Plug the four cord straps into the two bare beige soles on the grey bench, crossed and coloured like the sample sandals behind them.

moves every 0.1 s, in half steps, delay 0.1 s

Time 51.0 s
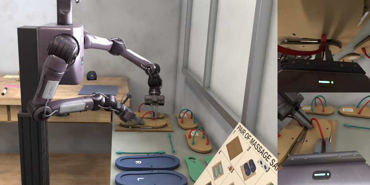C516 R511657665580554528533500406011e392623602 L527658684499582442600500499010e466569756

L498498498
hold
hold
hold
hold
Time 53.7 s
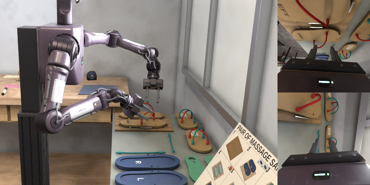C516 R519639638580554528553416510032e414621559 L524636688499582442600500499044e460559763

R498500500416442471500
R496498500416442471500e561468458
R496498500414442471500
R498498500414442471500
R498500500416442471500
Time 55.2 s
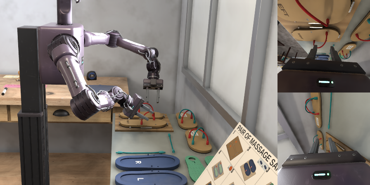C516 R519639638580554528449584483032e453595539 L524636688499582442600500499044e460559763

R498498500414444471500
R496498500414442471500
R496500500416442471500
R496500500418444471500e532466504
R496498500420446473500
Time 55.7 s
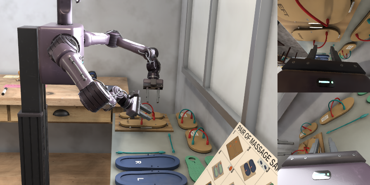C516 R519639638580554527495550414032e461587539 L524636688499582442600500499044e460559763

R504500504439452480500 L495498490500504494500
R514508505467458492500 L494496472501512484500
R520514503486464503500 L491494458502516476500
R520516501495468508500 L491492452502518474500
R522516503494468506500 L491494454502520474500
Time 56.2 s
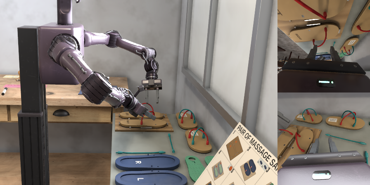C516 R523641639573557538544505410032e463579536 L523635681505582443599487489044e460559763

R524514504494466504500 L491494456502520474500
R524514504496466504500 L491494456504518474500
R522512503496466504500 L491494456504518472500
R520512503496466502500 L491494454504518472500
R520512505498466502500 L489494455506518474500
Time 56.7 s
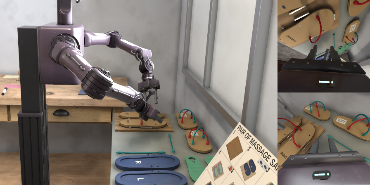C516 R530645640555562556570503428032e464574535 L521634669516582444588463471044e461560762

R522512505498466500500 L491492456506518476500
R522512505500466500500 L493492456506518476500
R520514503500464500500 L491494454508520473500
R518514503500464498500 L491494456510518473500e525490476
R518514503502466498500 L491492456508518473500
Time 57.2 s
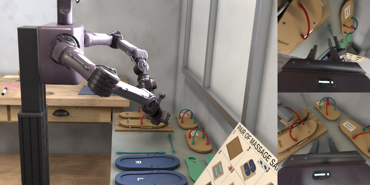C516 R537649641533563570589503455032e469573538 L519633656526580447570446453044e465560758

R518516503504466498500 L491492456508518473500
R516516503504466498500 L489494459510518475500
R518516503506468496500 L492494462511516477500
R512512503506476498500 L494494472507512484500
R502504502502488500500 L495496488
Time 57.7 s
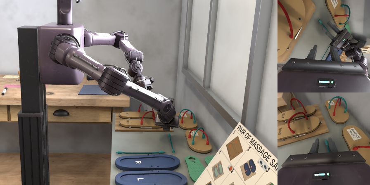C516 R542654641511559580599501485032e477574547 L518631645536578449547438438044e472558751

hold
hold
hold
hold
hold
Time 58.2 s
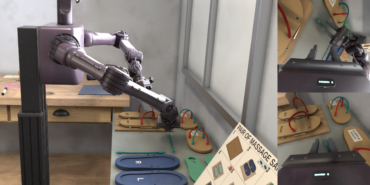C516 R542654642508559581599502489032e479574549 L517631644536578449545437437044e472558750

R500498502 L500500504
R498498504
L498500502
hold
hold
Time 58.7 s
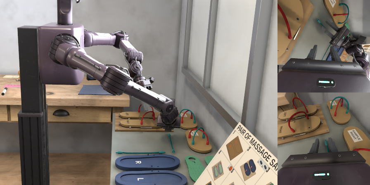C516 R543654642508559580599502488032e479574550 L518631644536578449546437437044e472558750

R502514504502492498500
R507530510504484498500
R507534510504482498500
R504530508502486498500
R500526504502492498500
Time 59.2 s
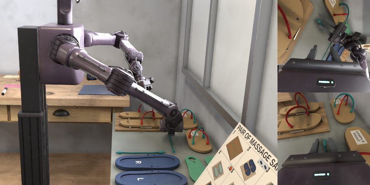C516 R544661644500557582600500499032e482577556 L518631644536578449546437437044e472558750

R498520502
R498510500
R498504500
hold
hold
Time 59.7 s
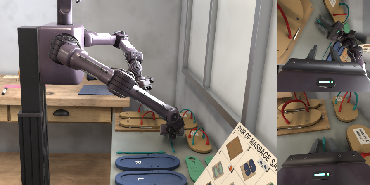C516 R545665644499556583600500502032e484579561 L518631644536578449545437437044e472558750

hold
R498496500500500500468
hold
R498498500
hold
hold
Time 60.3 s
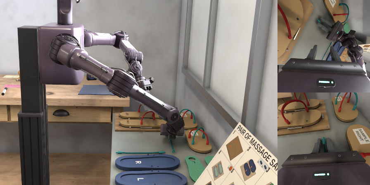C516 R545665644499556583600500502013e484579561 L518631644536578449546437437044e472558750

hold
R498486500494500500500 L500502494502502496500
R500464498484502499500 L503508484505508490500
R506442496476506500500 L506512476509512483500
R513432489470508502500 L506512474511512481500
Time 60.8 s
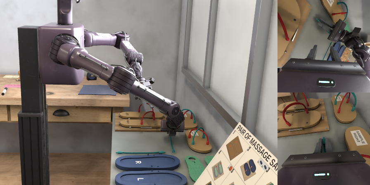C516 R545660644500562578600500500010e484576559 L519632642538577450540437433044e474559748

R521430481466512502500 L506512474511512481500
R524434474468516502500 L508514475511512481500
R526442470470518502500 L508514475511512481500
R528448466470522504500 L508512473509512481500
R526456464472524506500 L506512474511512483500e518498465
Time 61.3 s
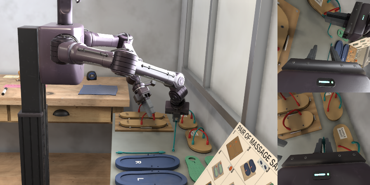C516 R552642637508583556599500485010e487558557 L522637634546575452520439423044e479560740

R524462462474524506500 L508512473511512483500e518496461
R520468461476526505500e509464523 L508512473511512483500
R516472461478528507500 L506512474513512483500
R512474461481528509500 L506512476513512481500
R509478459481530509500 L508512475513512481500
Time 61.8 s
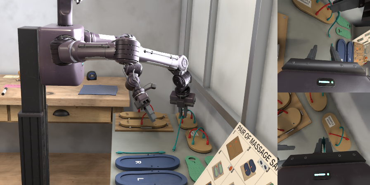C516 R559633626514594533592500461010e488548561 L524641626553572455501447415044e483560730

R504484462481530509500 L508514475513512483500
R502486464483530509500 L510512475513512483500
R498488466485530511500 L510512475513510483500
R494490466487530511500 L511512477513510483500
R492490470487532511500 L511514477513510485500
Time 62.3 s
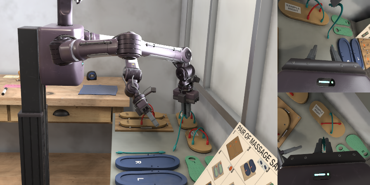C516 R560629615511599513577500436010e490543566 L528645619559569458483460410044e486561719

R490492473487532513500 L513514477515510485500e507494453
R489494477489532513500e512490539 L513514479515512483500
R489498477491532513500e510490539 L513512479515510483500
R491496485493524508500e508492536 L513514479515510485500
R494496494496510504500 L515514481515510485500
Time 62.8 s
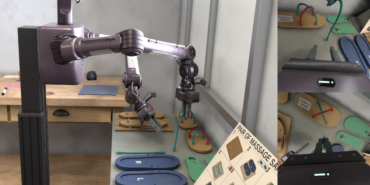C516 R558628607501600501554500416010e492541573 L532649612566565462469477408044e487560706

L515512481515510485500
L515514479515510485500
L515514481515508485500e494524468
L513512483515508487500e493536482
L509508489509506491500e495524490
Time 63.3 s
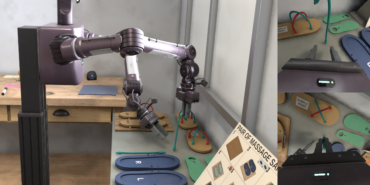C516 R558628607500600500552500414010e492540575 L537654606571561465459496409044e486563695

L502502498504502496500e498510494
hold
hold
hold
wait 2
R496498502 L498498504
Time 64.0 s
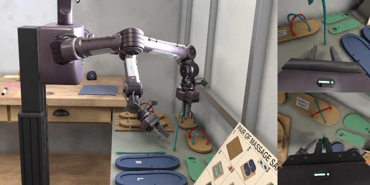C516 R558628607500600500552500414010e492540575 L538654605572560466457500410044e486566694

hold
hold
hold
L507508492500500504500e496520494
L519518483502500506500e491536491
L525520480502502508500e489540485
